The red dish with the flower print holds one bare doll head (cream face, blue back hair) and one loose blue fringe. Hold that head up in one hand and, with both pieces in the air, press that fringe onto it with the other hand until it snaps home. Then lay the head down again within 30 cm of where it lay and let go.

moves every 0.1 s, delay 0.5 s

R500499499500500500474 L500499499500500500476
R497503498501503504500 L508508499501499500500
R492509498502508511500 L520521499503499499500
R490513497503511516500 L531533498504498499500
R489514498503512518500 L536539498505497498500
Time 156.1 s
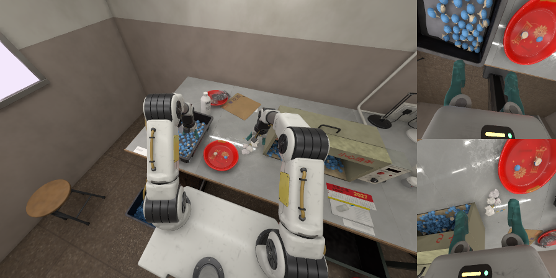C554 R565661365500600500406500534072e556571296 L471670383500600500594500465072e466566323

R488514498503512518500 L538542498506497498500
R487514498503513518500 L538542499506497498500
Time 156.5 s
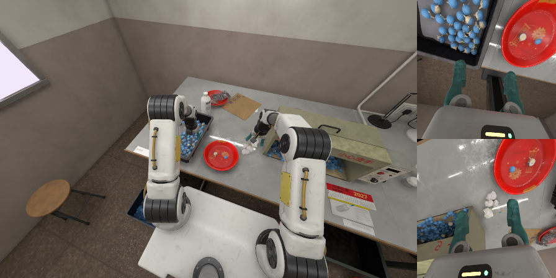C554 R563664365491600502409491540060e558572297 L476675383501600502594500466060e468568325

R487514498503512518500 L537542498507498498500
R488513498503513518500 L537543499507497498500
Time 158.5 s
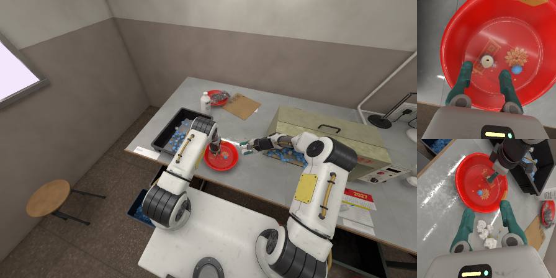C554 R550679364439575526457442569046e580583295 L510718383505598521597500475048e493600333

R493507498501508512500 L501515501
L501510501
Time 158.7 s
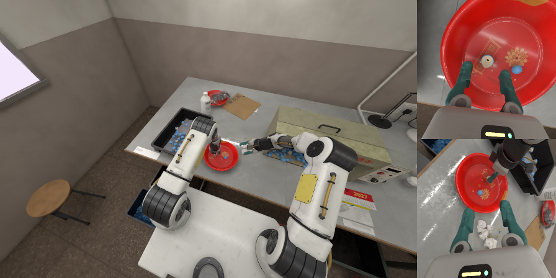C554 R550679364439575526457442569046e580583295 L510718383505598520597500475048e493600333

L500505500
hold
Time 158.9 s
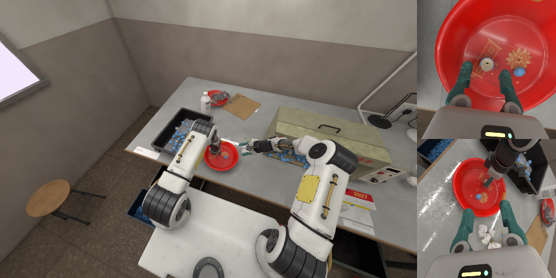C554 R548681364433568530470438572046e584587295 L511722384506598520596500471048e493604334

hold
L500499499500500500460
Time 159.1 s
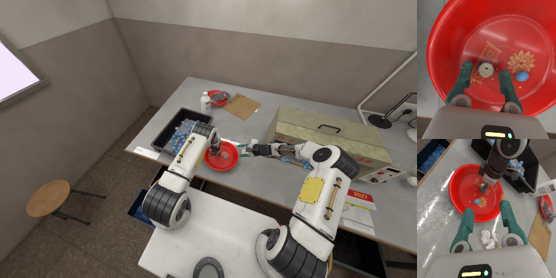C554 R546684364429560536482435574046e588592294 L511726385506598520595500470048e492608335

L500499499500500500460
R499499499 L499499499500500500460
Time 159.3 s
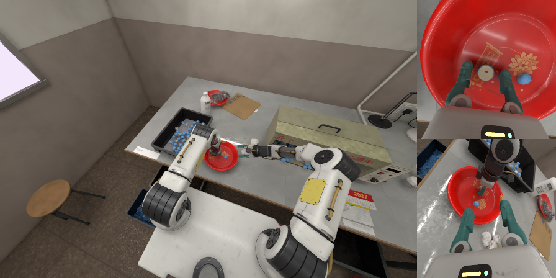C554 R546684364428558537485434574046e590594293 L512728385506598520595500469048e492611335

hold
L499499500500500500471
hold
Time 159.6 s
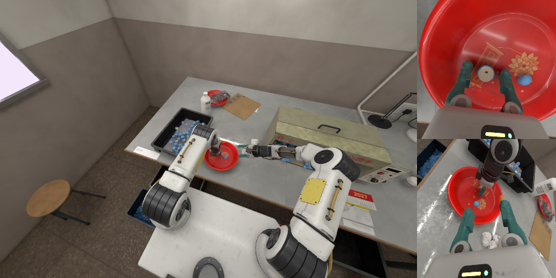C554 R546684364428558537485434574046e590594293 L512729385506598520595500470048e493612335

L500499499
hold
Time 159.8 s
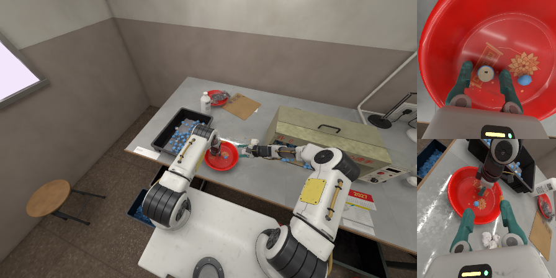C554 R546684364428558537485434574046e590594293 L512729385506598520595500470048e492612335

hold
hold
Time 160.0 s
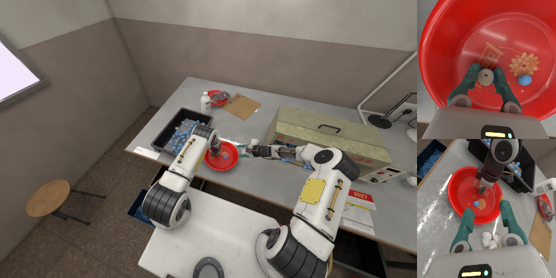C554 R545684364428558537485434574046e590594293 L512729385506598520595500470022e492612335

hold
hold
